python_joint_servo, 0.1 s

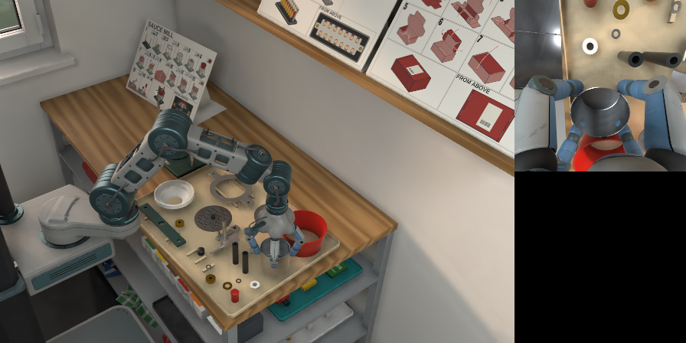R joints 43 1 32 88 1 60 -94, 496 -416 74, -1 0 -100, 65 76 0, 76, tips 0 -47 157, 48 0 157, 0 48 158, -48 0 157. Torso joints 594. Base. Camera -220 -1282 1263, 47 62 -63, 80 -60 1
arm.servo_j([0.751, 0.012, 0.565, 1.528, 0.009, 1.052, -1.638])
arm.gripper.move(0.076)
arm.move_thumb(0.000, -0.047, 0.157)
arm.move_index(0.048, 0.000, 0.157)
arm.move_middle(0.000, 0.048, 0.158)
arm.move_ring(-0.048, 0.000, 0.157)
torso.move(0.594)
base.move(0.000, 0.000, 0.000)

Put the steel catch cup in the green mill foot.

arm.servo_j([0.748, 0.011, 0.521, 1.497, 0.011, 1.126, -1.636])
arm.gripper.move(0.061)
arm.move_thumb(0.000, -0.032, 0.153)
arm.move_index(0.024, 0.000, 0.151)
arm.move_middle(0.000, 0.023, 0.151)
arm.move_ring(-0.024, 0.000, 0.151)
